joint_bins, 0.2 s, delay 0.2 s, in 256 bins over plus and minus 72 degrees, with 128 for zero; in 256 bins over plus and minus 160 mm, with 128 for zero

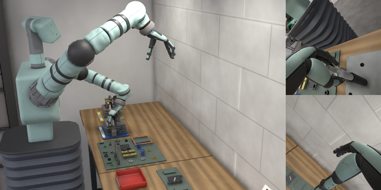R joints 130 79 -96 89 -106 95 -172, 484 -283 1465, 0 0 -100, 100 0 0, 81, tips 13 -10 103, 18 89 104, 3 90 105. L joints 48 62 -66 86 142 -100 -85, 364 289 962, 1 0 -100, 77 64 0, 26, tips 13 -20 104, 20 -59 105, 6 -59 105. Torso joints 405. Base. Camera 85 -1639 1756, 22 93 -30, 97 -24 -3

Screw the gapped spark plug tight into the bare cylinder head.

128 128 128 128 128 128 128 255 128 128 128 128 128 128 128 128 128 120 138 132 139 120 159 144 82 128 128 128 128 128 128 128 128 128 127 128 128 128
